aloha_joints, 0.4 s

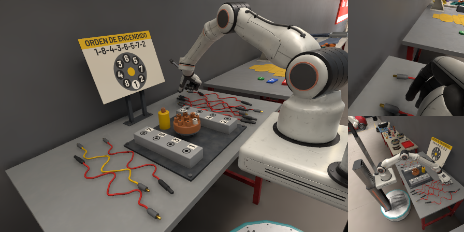R joints 22 60 67 -72 32 122, 828 -394 883, 48 -1 -88, -2 -100 0, 15, tips 24 41 155, 24 93 156, 9 61 106, -14 57 94, -31 56 84. Torso joints 587. Base. Camera -5 646 1328, 61 -67 -43, -76 -64 -7
[0.391, 1.049, 1.169, -1.250, 0.563, 2.123, 0.11, 0.024, 0.041, 0.155, 0.024, 0.093, 0.156, 0.009, 0.061, 0.106, -0.014, 0.057, 0.094, -0.031, 0.056, 0.084, 0.587, 0.000, 0.000, 0.000]

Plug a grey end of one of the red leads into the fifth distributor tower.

[0.392, 1.068, 1.138, -1.223, 0.576, 2.081, 0.11, 0.025, 0.041, 0.155, 0.024, 0.093, 0.156, 0.009, 0.061, 0.106, -0.014, 0.057, 0.094, -0.030, 0.056, 0.084, 0.587, 0.000, 0.000, 0.000]
